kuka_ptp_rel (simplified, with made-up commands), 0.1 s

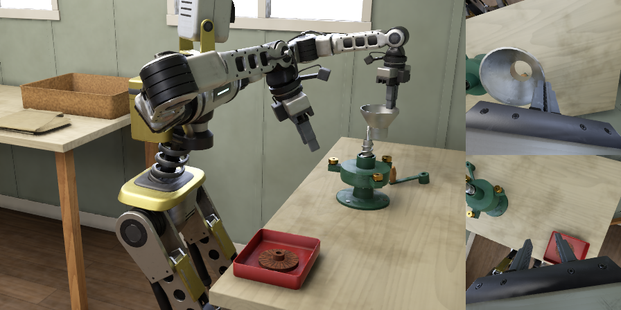R joints 129 55 -104 130 101 -72 -135, 379 -141 1064, 36 21 -91, 50 -86 0, 46. L joints 111 59 -102 67 97 -99 -22, 496 449 1027, 0 0 -100, 49 87 1, 3. Torso joints 375. Base. Camera 637 -1287 1425, -34 88 -32, 93 36 0

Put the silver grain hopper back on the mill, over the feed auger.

R: PTP_REL {A1 0.10, A2 -0.03, A3 0.08, A4 -0.04, A5 0.14, A6 -0.09, A7 -0.01}
L: PTP_REL {A1 1.50, A2 -1.80, A3 0.17, A4 1.00, A5 1.36, A6 -1.24, A7 -0.47}
L: GRIP(0.0)
